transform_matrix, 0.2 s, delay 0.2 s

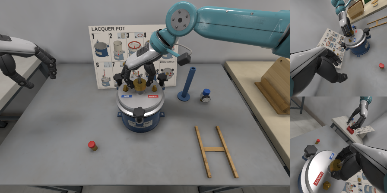R 495 18 967, 0 0 -100, 3 100 0, 40, tips 11 18 124, 22 71 125, 4 75 125. L 449 288 1033, 0 0 -100, -71 70 0, 40, tips 15 -19 125, 21 -74 125, 4 -74 125. Base. Head 0 50. Camera 177 0 1279, 64 0 -77, 0 -100 0
right matrix: -1.000 0.026 -0.003 0.495 0.026 1.000 0.002 0.018 0.003 0.002 -1.000 0.967; gripper: 0.040; thumb: 0.011 0.018 0.124; index: 0.022 0.071 0.125; middle: 0.004 0.075 0.125
left matrix: -0.700 -0.714 -0.002 0.449 -0.714 0.700 -0.004 0.288 0.004 -0.001 -1.000 1.033; gripper: 0.040; thumb: 0.015 -0.019 0.125; index: 0.021 -0.074 0.125; middle: 0.004 -0.074 0.125
base: 0.000 0.000 0.000
head: -0.002 0.873

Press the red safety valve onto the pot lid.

right matrix: -0.999 0.035 -0.001 0.498 0.035 0.999 0.001 0.018 0.001 0.001 -1.000 0.986; gripper: 0.049; thumb: 0.012 0.013 0.124; index: 0.022 0.079 0.125; middle: 0.004 0.082 0.125
left matrix: -0.752 -0.660 -0.002 0.443 -0.660 0.752 -0.004 0.282 0.004 -0.001 -1.000 1.023; index: 0.021 -0.075 0.125
